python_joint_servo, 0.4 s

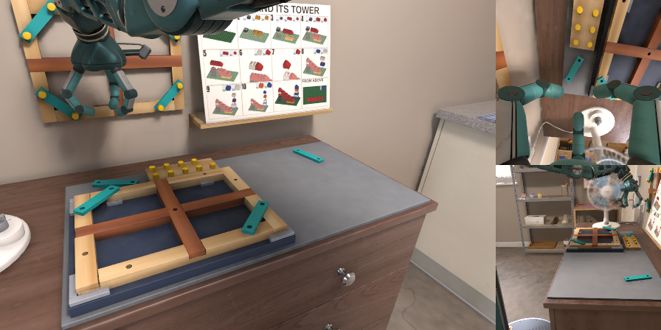R joints -3 67 33 -31 -74 -129, 720 -23 188, 0 0 -100, -69 73 0, 49, tips 0 -33 138, 29 16 138, -28 16 137. Torso joints 753. Base. Camera 102 296 386, 55 -71 -44, -78 -62 3
arm.servo_j([-0.048, 1.170, 0.580, -0.533, -1.293, -2.252])
arm.gripper.move(0.049)
arm.move_thumb(0.000, -0.033, 0.138)
arm.move_index(0.029, 0.016, 0.138)
arm.move_middle(-0.028, 0.016, 0.137)
torso.move(0.753)
base.move(0.000, 0.000, 0.000)

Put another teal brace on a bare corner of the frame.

arm.servo_j([-0.048, 1.173, 0.596, -0.530, -1.309, -2.262])
arm.move_index(0.029, 0.017, 0.138)
torso.move(0.706)
